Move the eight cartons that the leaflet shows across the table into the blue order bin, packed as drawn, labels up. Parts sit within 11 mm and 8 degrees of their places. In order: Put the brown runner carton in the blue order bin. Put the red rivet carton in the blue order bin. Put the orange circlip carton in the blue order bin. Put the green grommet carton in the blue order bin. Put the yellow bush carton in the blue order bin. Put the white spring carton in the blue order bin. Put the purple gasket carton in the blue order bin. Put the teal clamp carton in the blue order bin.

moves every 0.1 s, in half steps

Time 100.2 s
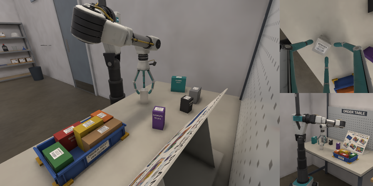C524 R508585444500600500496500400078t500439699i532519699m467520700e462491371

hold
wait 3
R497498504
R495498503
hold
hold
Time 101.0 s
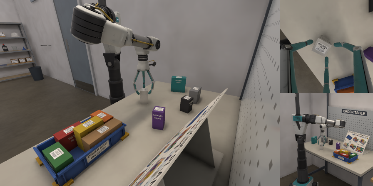C524 R507586444500600500496500400078t500439699i532519699m467520700e462491371

hold
hold
Rt500519500i489494501m512492500
hold
Rt500516500i489493500m512493500
Rt500513500i488492499m512492499
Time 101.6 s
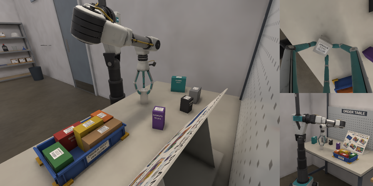C524 R507586444500600500496500400055t500453700i523515701m477515701e461491371

Rt500517499i488491499m511491499
Rt500519498i491491499m507492499
Rt500520497i497492499m503492499
Rt500520497i499492499m501492499
Rt500520497i500492499m500492499
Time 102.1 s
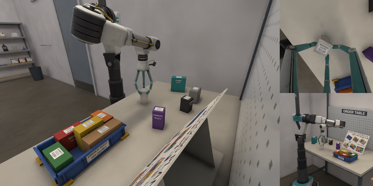C524 R507585444500600500496500400051t500456700i520516702m479516702e461491371

hold
hold
R498482502
R496464497
R486444474500502500500
R472436445500504500500
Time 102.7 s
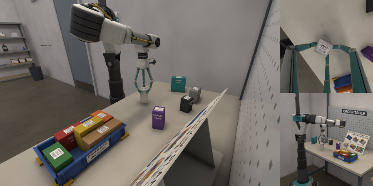C524 R507581443501600500496500400052t500457700i520517702m479517702e459489371

R459438419500508500500
R453446410500512500500
R457458423500512500500
R468470443
R481482467498504500500
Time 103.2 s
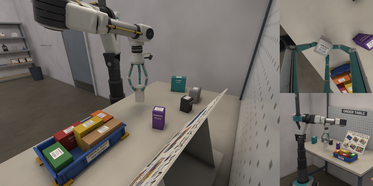C524 R499572427501600501490501401052t500457700i520517702m479517702e436480368

hold
hold
hold
hold
R493484495500502500500
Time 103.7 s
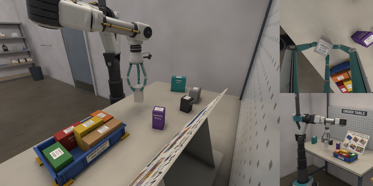C524 R498571425501600500489500401052t500457700i520517702m479517702e434479368

R484472485500506502500
R467460465500508502500
R449456446500512502500
R430456425500514500500
R416458411500516500500e337450551
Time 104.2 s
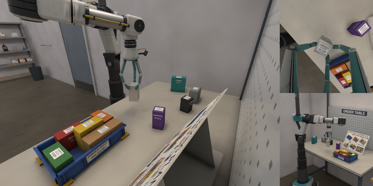C524 R490564415500600500482500402052t500457700i520517702m479517702e419473370

R407460403498516500500e332454566
R404464401498518502500e339462575
R402468400498518502500
R400470398498518502500
R400472398500518502500
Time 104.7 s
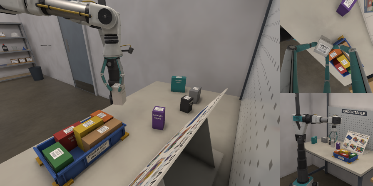C524 R471558394499600499471499404052t500457700i520517702m479517702e389465384

R398474398498518502500e398470586
R398474400498518502500e413478582
R398476400498518502500e426484576
R395476402498518502500e441484568
R395478402498518502500e451492559
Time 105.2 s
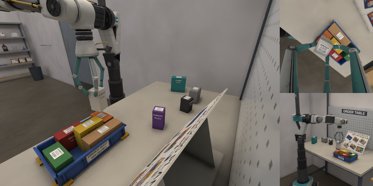C524 R451553374499600499459498409052t500457700i520517702m479517702e371460400

R395478402498518502500
R395482404498518502500
R395486404498518502500e477496533
R393490403498518502500e485504522
R393498405498518502500e490510513
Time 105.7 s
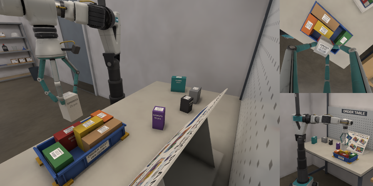C524 R430551354498600498448497415052t500457700i520517702m479517702e364458409

R394508408498518502500e493516505
R405524417498516502500e501520494
R421538432498516502500e504526488
R446546454497512504500
R469546475497510504500
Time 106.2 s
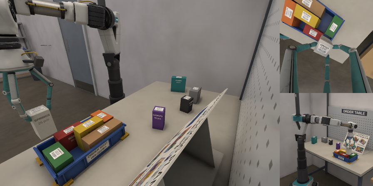C524 R413557339497600498439497421052t500457700i520517702m479517702e363462410

R487530490
R496516497
R500504500498500500500
hold
R504496503
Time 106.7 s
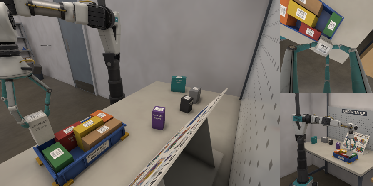C524 R411561337496600497438496422052t500457700i520517702m479517702e363463409

hold
hold
hold
R506496503
hold
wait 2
